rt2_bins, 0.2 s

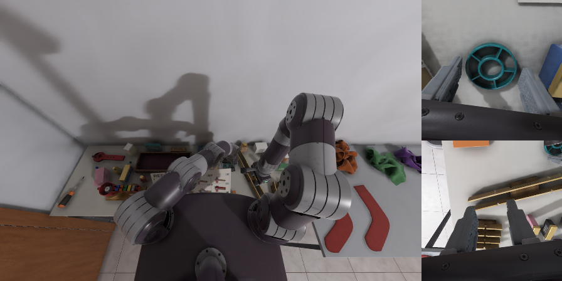R 264 -235 1000, 1 0 -100, 97 26 1, 42. L 438 -128 787, 0 0 -100, 11 99 0, 80. Base. Head 0 56. Camera 14 -2 1734, 56 0 -83, 0 -100 0

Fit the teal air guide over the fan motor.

0 128 128 128 128 128 128 141 128 128 123 128 128 128 38 128 128 128 128 128
